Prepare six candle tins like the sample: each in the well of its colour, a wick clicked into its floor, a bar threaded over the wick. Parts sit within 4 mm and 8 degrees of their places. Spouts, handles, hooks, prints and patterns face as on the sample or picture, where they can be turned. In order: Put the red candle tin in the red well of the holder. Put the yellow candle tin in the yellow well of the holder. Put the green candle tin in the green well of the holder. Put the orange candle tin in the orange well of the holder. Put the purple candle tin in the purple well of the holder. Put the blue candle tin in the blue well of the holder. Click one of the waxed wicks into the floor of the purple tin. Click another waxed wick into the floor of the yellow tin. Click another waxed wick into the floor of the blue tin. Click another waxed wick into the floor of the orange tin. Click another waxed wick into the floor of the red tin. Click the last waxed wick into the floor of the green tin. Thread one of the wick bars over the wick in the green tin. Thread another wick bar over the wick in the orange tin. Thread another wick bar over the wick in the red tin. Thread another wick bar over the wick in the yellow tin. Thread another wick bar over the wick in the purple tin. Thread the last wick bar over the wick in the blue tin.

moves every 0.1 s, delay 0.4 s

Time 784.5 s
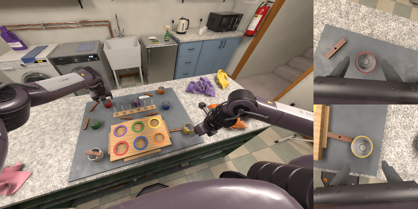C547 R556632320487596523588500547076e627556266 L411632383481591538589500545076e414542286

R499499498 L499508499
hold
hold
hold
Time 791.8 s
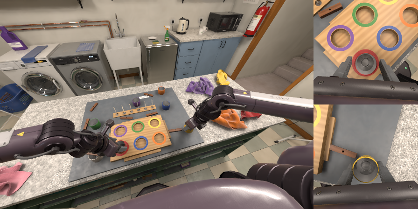C547 R547635331486597521584500555055e620549283 L454631304524591535582500443066e376540247

R450504509500499501500 L456509531496483501500
R451505508 L456513530496483502500
R454506508501499501500 L457514529496483502500
R457508508 L458514529496483501500e508501519
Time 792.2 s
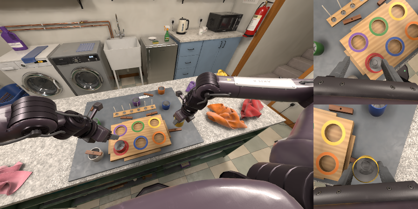C547 R530626336486597521583500556055e607541300 L444616312517592534589500455076e376533243

R466509507500499500500 L460515529496484501500e509501521
R479509504500499500500 L462516527497485501500e510505523
R491507501 L470516521498488501500
R498503499 L482514513499493501500
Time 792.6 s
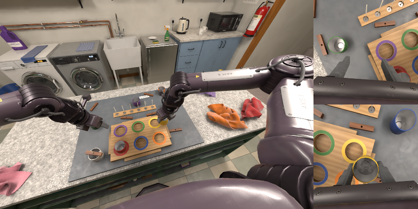C547 R509629340485597521582500557055e588540314 L424622326507595531598499480076e378535246

L492509505499496501500
L498503501
hold
hold
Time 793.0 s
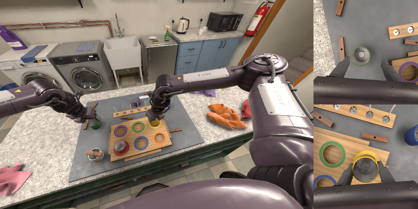C547 R498633342485597521582500558055e578541318 L408630338500597526600500502076e382536254

hold
hold
R502499499
L502498499
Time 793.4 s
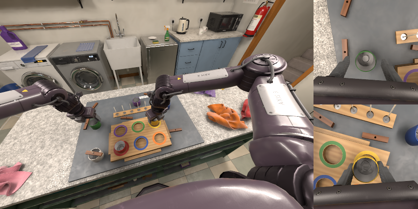C547 R498633342485597521581500558055e577541318 L405632340498597525600500506076e383537257

hold
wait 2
R501503500 L500510498
R501507500 L500520498501500499500
R501510500 L500521498
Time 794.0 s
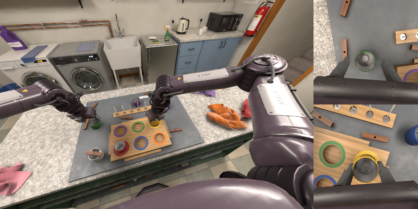C547 R498633342485597521581500558055e577541318 L406632340498597525600500506076e383537257

R501509500 L500516498
R501509499 L501508498
R501508499 L501501499
R501505499
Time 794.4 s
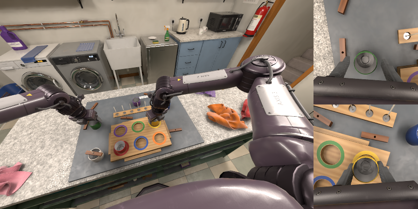C547 R498636342485597521582500558055e577542319 L406638339499597526600500506076e383540257

R501501499
hold
hold
R501501499500500500511 L501499499500500500460
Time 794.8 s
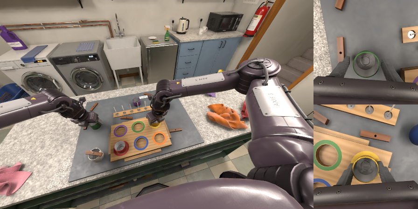C547 R498639342485597521581500558055e577545319 L405641339499597526600499506076e382542258

L501499499500500500460
L501499499500500500460
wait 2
L501499499500500500460
L501499499500500501460
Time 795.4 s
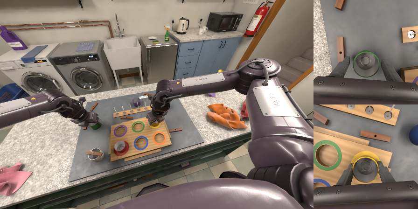C547 R498639343485597521581500558055e577545319 L406641339499597526600499506076e382542258

L500499499500500501490
R501492499500500500510 L503493499500500500490
R501481499 L507484499500501500490
R501468500e502483497 L518478498
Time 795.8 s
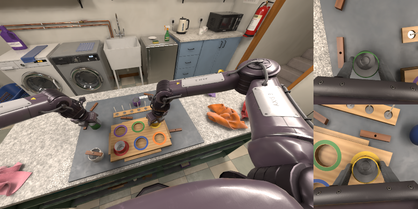C547 R498640342485597521581500558066e577545319 L406641339499597526600499506055e383542257

R501457501e504477495 L532478496500502500500
R503456511501501501500 L543482496500503500500e511489513
R506464527503501502500 L548489496500503500500e515492519
R508477541504501503500 L550495497500503500500e517495521
